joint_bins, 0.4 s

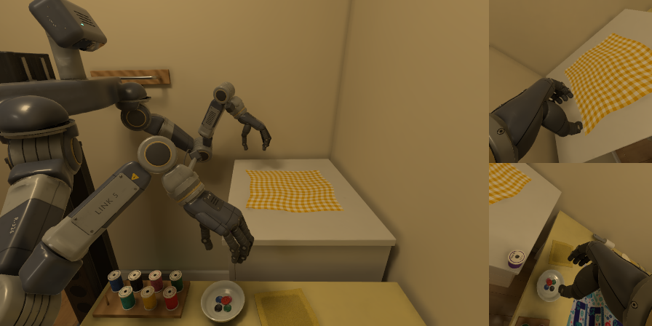R joints 65 62 -66 118 44 -97 42, 462 -280 160, 0 0 -100, 98 -18 0, 57, tips 15 11 125, 21 82 125, 4 83 125, -12 85 122, -27 79 109. L joints 24 57 -29 101 25 -112 20, 536 203 220, 0 0 -100, -100 0 0, 56, tips 15 -12 124, 21 -82 126, 4 -83 125, -12 -83 122, -27 -85 110. Torso joints 480. Camera 518 -667 516, -3 92 -39, 100 2 -2

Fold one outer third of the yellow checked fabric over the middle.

68 149 131 113 126 114 164 104 128 132 128 128 124 128 128 123 128 128 122 128 128 126 128 136 111 123 130 123 142 120 95 128 127 128 128 132 128 128 133 128 128 132 128 129 130 128 128
